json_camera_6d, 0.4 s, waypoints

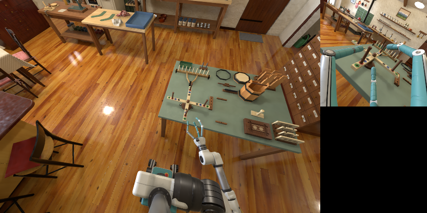R 271 125 981, -17 -82 54, 98 -15 9, 74, tips 0 -38 200, 40 23 200, -40 23 200. Base. Camera 1911, 0 -52 -86
{"arm": {"position": [0.271, 0.125, 0.981], "rotation": [-0.011, -0.547, -0.837, 0.985, -0.152, 0.087], "gripper": 0.074, "thumb": [0.000, -0.038, 0.200], "index": [0.040, 0.023, 0.200], "middle": [-0.040, 0.023, 0.200]}, "base": [0.000, 0.000, 0.000]}

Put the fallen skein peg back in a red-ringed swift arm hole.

{"done": true}
